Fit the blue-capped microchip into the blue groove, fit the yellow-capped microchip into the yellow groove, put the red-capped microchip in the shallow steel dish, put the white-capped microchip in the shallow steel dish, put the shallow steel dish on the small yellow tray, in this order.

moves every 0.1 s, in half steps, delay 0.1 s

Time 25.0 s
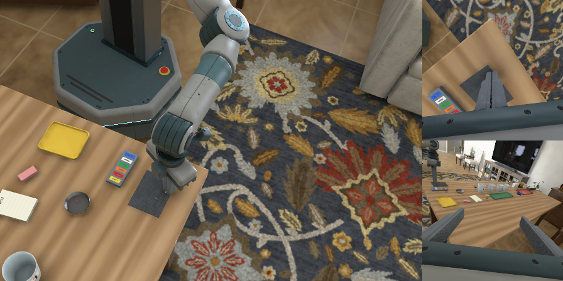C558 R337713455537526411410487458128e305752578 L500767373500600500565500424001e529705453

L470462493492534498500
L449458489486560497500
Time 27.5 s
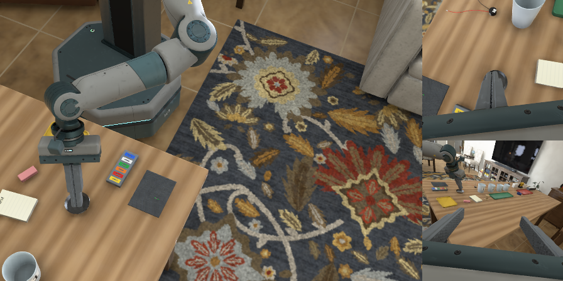C558 R337713455537526411410487458128e305752578 L446761357505586450400500491001e510705444

L501520503
L499514502
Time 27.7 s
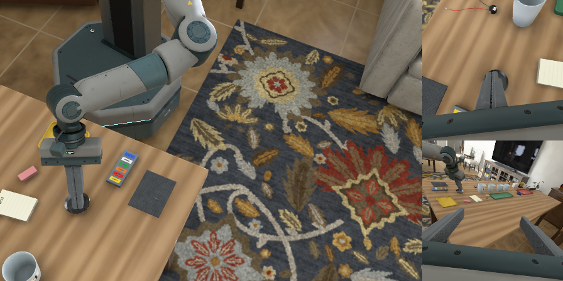C558 R337713455537526411410487458128e305752578 L446764357504586450400500491001e510706444

L499508502
hold
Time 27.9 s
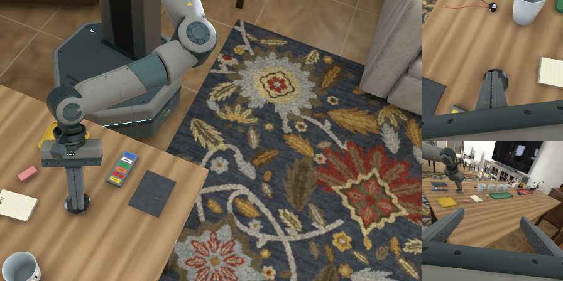C558 R337713455537526411410487458128e305752578 L446765357504586450400500491001e510706444

L501498503500500500510
L501496503500500500508
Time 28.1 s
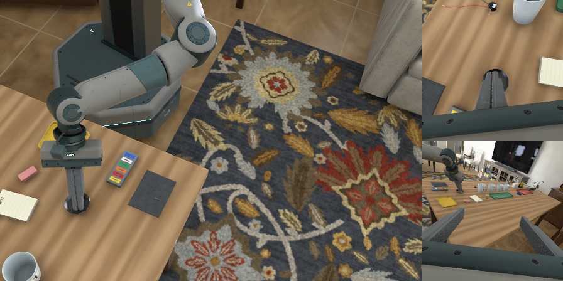C558 R337713455537526411410487458128e305752578 L446765357504586450400500491001e510706444

hold
hold
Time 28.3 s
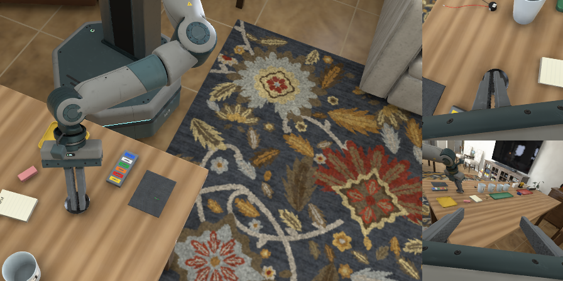C558 R337713455537526411410487458128e305752578 L446765357504587450400500491007e510706444

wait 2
L498480504496502500500
L497466505489506499500
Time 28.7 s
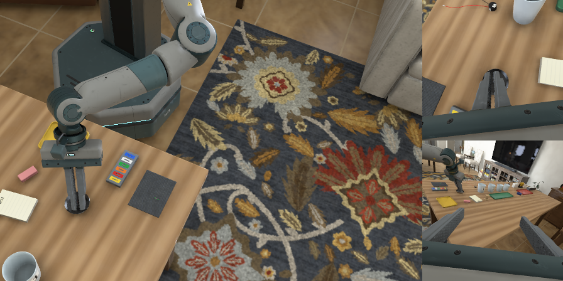C558 R337713455537526411410487458128e305752578 L446765357504587450400500491007e510706444

L496464507485508499500
L494476508482510500540
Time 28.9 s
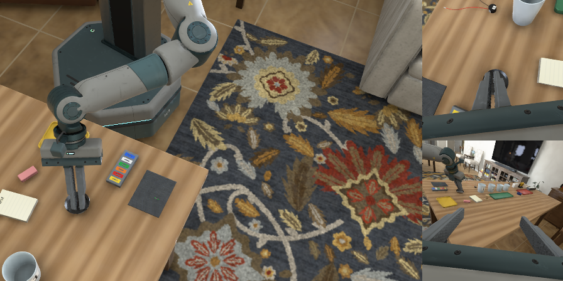C558 R337713455537526411410487458128e305752578 L446763357504586448400500492007e511706444

L494488508482510500540
L494494508484510501540
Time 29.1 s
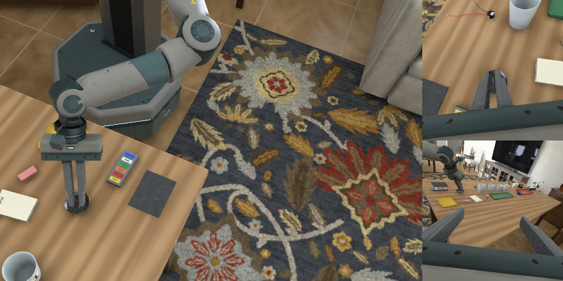C558 R337713455537526411410487458128e305752578 L446761358503583444400500494028e513705445

L495496506488508501534
hold
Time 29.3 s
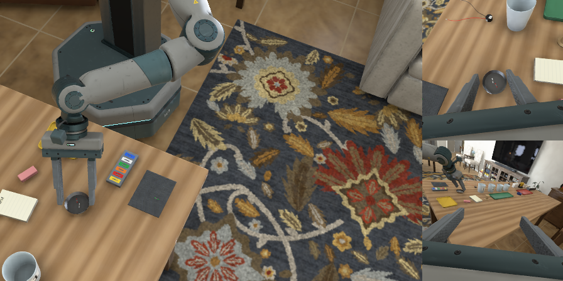C558 R337713455537526411410487458128e305752578 L445761358501580440400499497068e515706446

L498496504
hold
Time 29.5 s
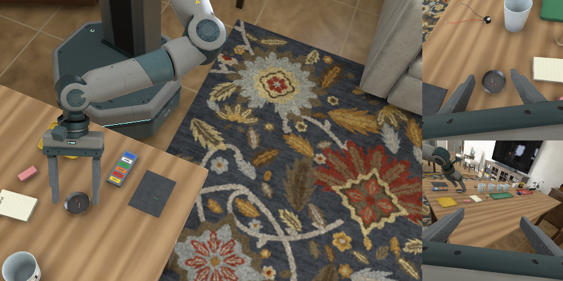C558 R337713455537526411410487458128e305752578 L445761358500579438400499499081e516706447

hold
hold
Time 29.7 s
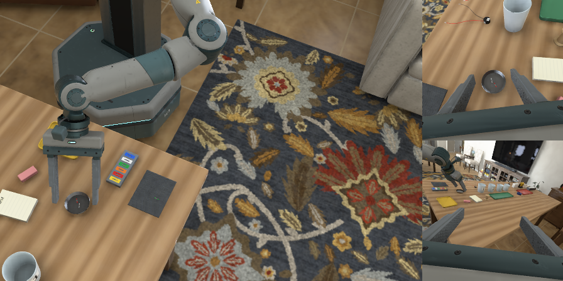C558 R337713455537526411410487458128e305752578 L445761359500578438400499499081e517706447

L501508503501500498500
L502518505
L500522504
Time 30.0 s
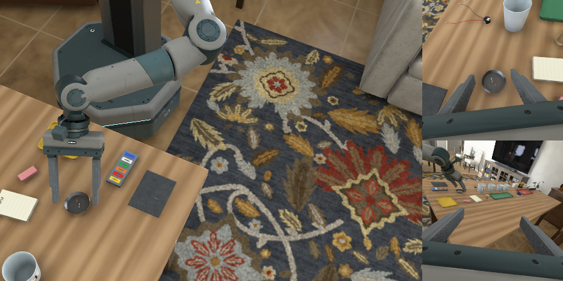C558 R337713455537526411410487458128e305752578 L445761359500579438400499499081e517706447

L501518503
L501510503
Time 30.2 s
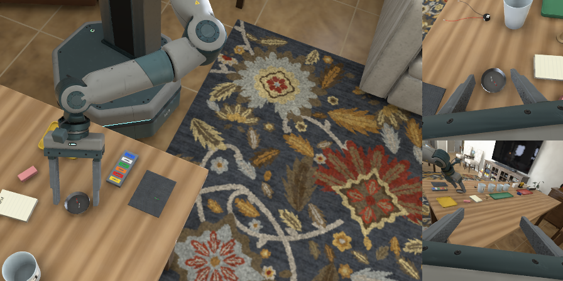C558 R337713455537526411410487458128e305752578 L445763359500579438400500499081e516707447

hold
hold
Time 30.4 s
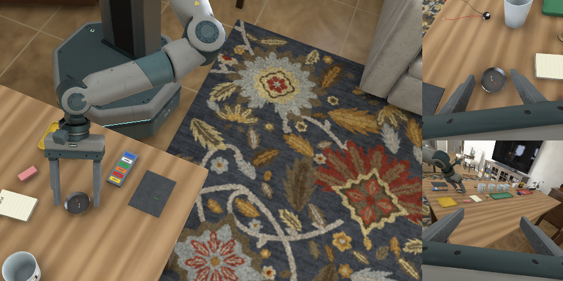C558 R337713455537526411410487458128e305752578 L445765359500579438400500499081e516708447

hold
L499498502500500500472
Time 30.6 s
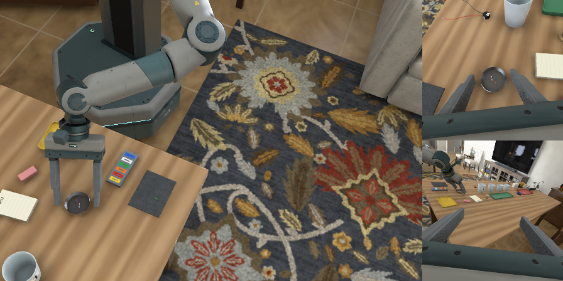C558 R337713455537526411410487458128e305752578 L445765359500579438400500499081e516708447

hold
hold
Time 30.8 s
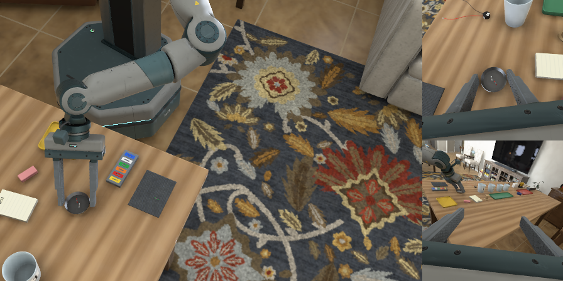C558 R337713455537526411410487458128e305752578 L445765359500579438400500499058e516708447

hold
hold
L499498502500500500495
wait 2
L498486508
L494472515
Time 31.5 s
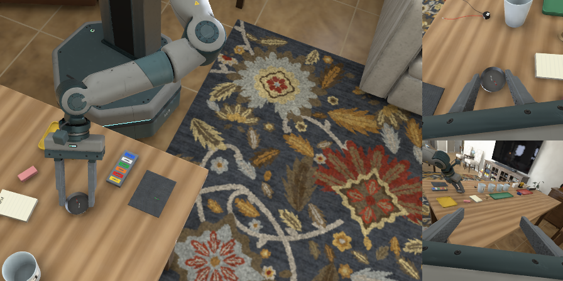C558 R337713455537526411410487458128e305752578 L445765359500579438400500499057e516708447

L489458535
L481450558
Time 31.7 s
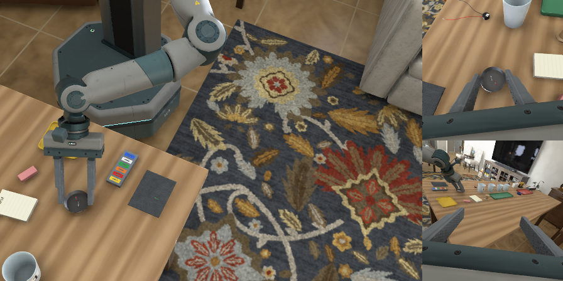C558 R337713455537526411410487458128e305752578 L445763360500579438400500499057e516707447

L469454590
L459460612
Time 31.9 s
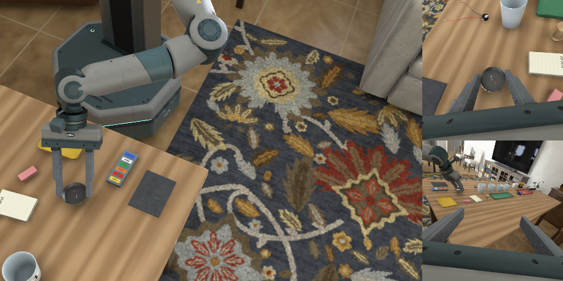C558 R337713455537526411410487458128e305752578 L443759364500579438400500499057e517706447

L454472631500498500500
L453484638
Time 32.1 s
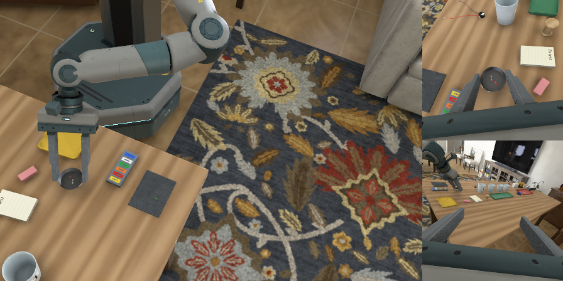C558 R337713455537526411410487458128e305752578 L440756374500579438400500499057e518705447

L452498635
L454510627e468538501
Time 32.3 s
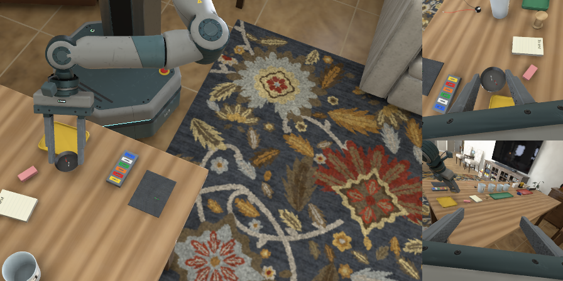C558 R337713455537526411410487458128e305752578 L436754385500578438400500499057e518706448

L463522605
L472528580
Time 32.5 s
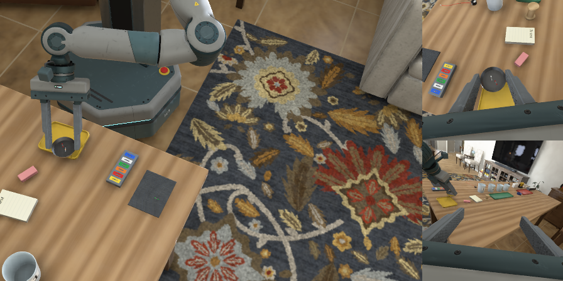C558 R337713455537526411410487458128e305752578 L431756397501578438400500499057e515710448

L483528550
L491520527
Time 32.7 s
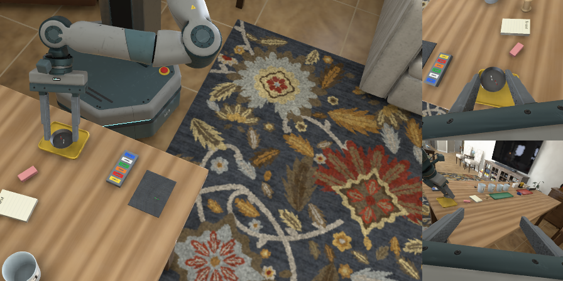C558 R337713455537526411410487458128e305752578 L430758401501578438400500499057e514712448

L498512512
hold
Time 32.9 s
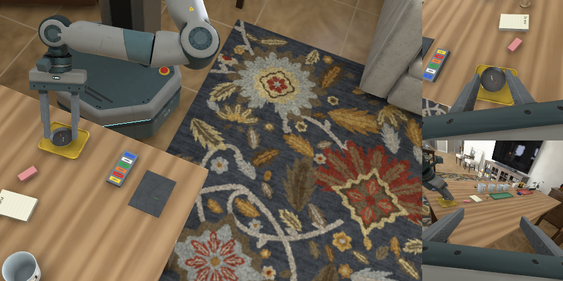C558 R337713455537526411410487458128e305752578 L429760402501579438400500498057e513713448

hold
L499498502
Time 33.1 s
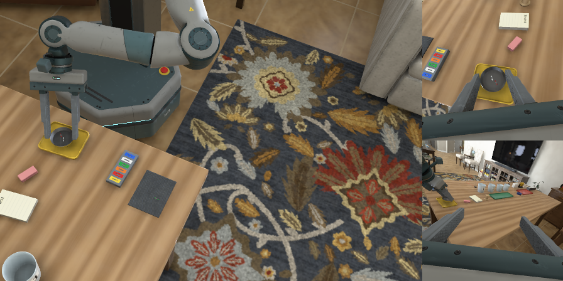C558 R337713455537526411410487458128e305752578 L429760403501579438400500498057e513714449

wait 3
L501504503500498500500
L503512504
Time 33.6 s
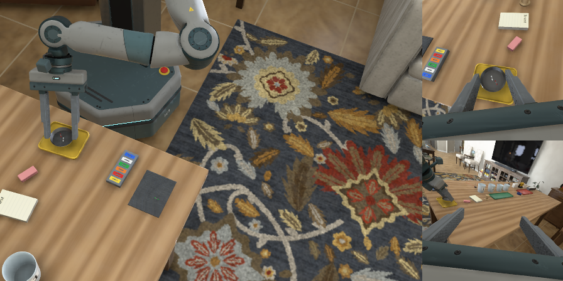C558 R337713455537526411410487458128e305752578 L429760403501579438400500498057e513714449

L503516504
L501516503
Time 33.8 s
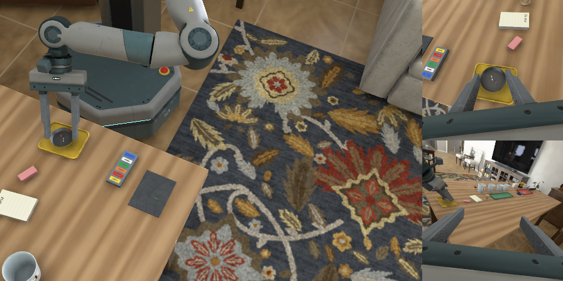C558 R337713455537526411410487458128e305752578 L429761403501579438400500498057e513714449

L501510503
hold
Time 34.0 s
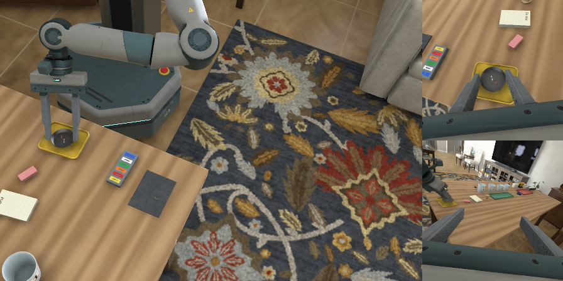C558 R337713455537526411410487458128e305752578 L429763403501579438400500498057e513715449

hold
L501500503498500499511
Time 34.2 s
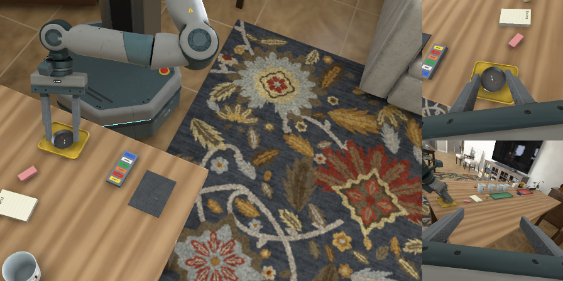C558 R337713455537526411410487458128e305752578 L429764403501579438400500498057e513715449

hold
hold
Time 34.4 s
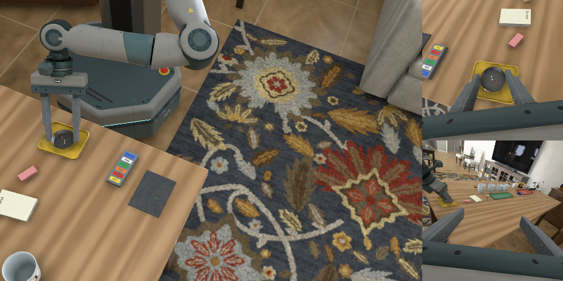C558 R337713455537526411410487458128e305752578 L429764403501579438400500498062e513715449

L499498502500500500500
hold
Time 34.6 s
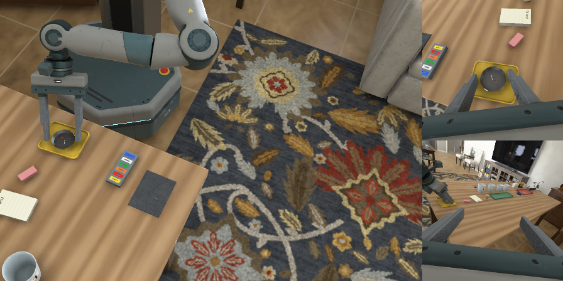C558 R337713455537526411410487458128e305752578 L429764403502579438400500498068e513715449

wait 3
L501480503
L502460505
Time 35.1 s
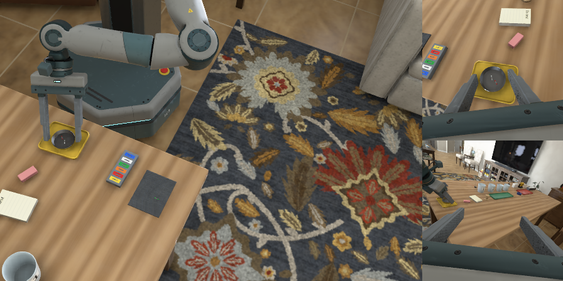C558 R337713455537526411410487458128e305752578 L429764403502579438400500498068e513715449

L507426517
L510402532500500500531
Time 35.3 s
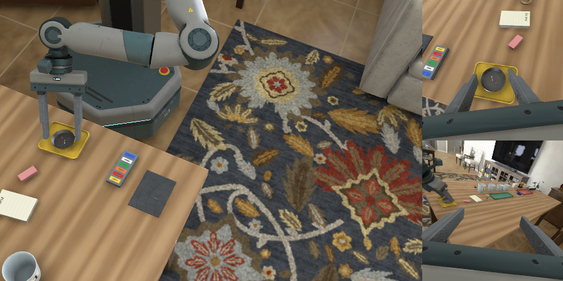C558 R337713455537526411410487458128e305752578 L430759404501579438400500498068e513713448

L515388549e503436477
L518394559e508414472
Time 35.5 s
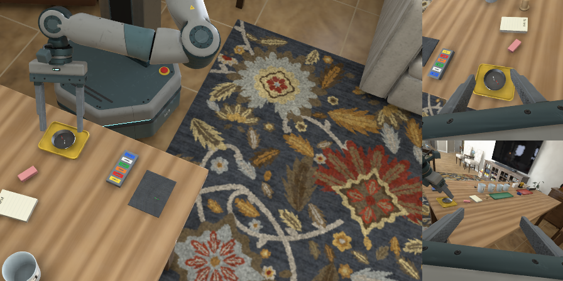C558 R337713455537526411410487458128e305752578 L430753406501579438400500498095e513712448

L520416556e509412475
L517444545e508428481
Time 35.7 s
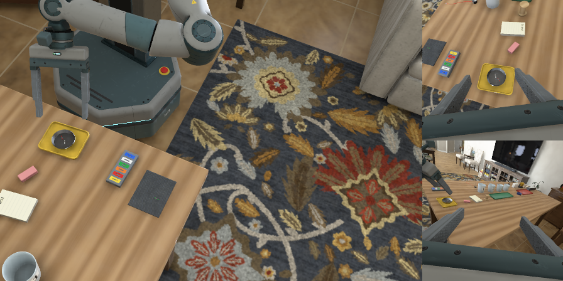C558 R337713455537526411410487458128e305752578 L432744411501578438400500498099e514706446

L512470529e506456489
L506486514
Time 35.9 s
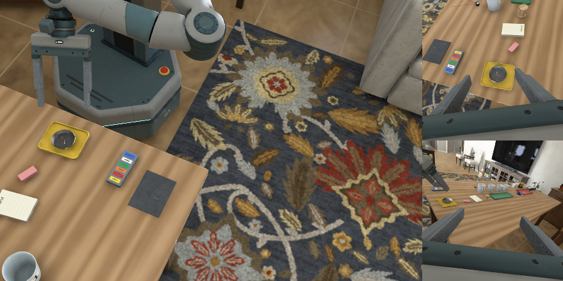C558 R337713455537526411410487458128e305752578 L433740414501578438400500498099e515699444

hold
hold
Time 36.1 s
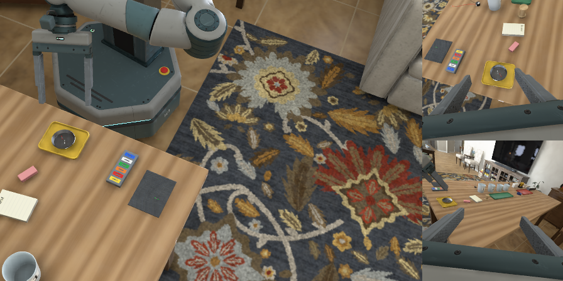C558 R337713455537526411410487458128e305752578 L433739415501578438400500498099e515696444

hold
hold
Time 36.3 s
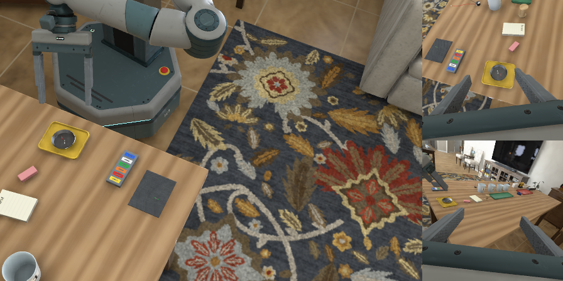C558 R337713455537526411410487458128e305752577 L433739415501579438400500498099e515696443

hold
hold
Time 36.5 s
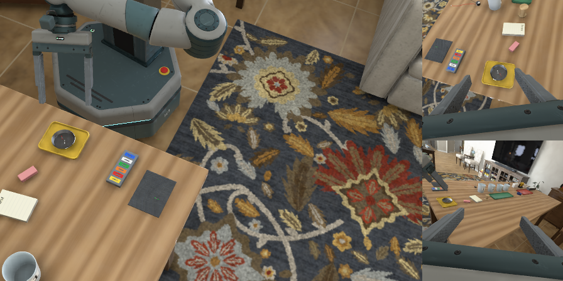C558 R337713455537526411410487458128e305752577 L433739415502579438400500498099e515696443

hold
hold
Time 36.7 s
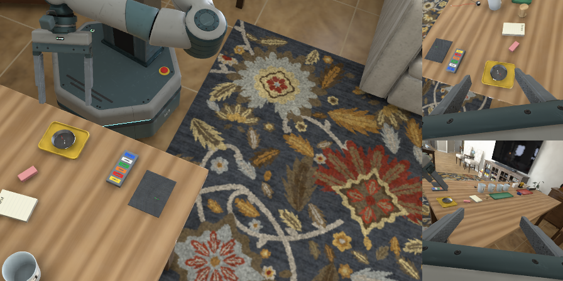C558 R337713455537526411410487458128e305752577 L433739415502579438400500498099e515696443

hold
hold
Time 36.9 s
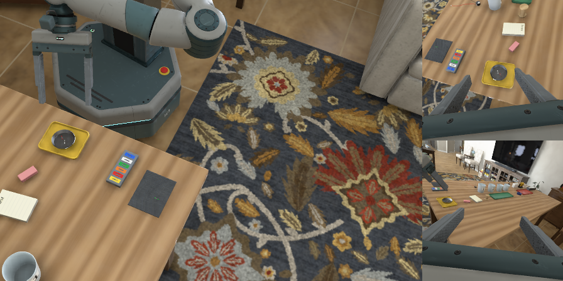C558 R337713455537526411410487458128e305752577 L433739415502579438400500498099e515696443

done
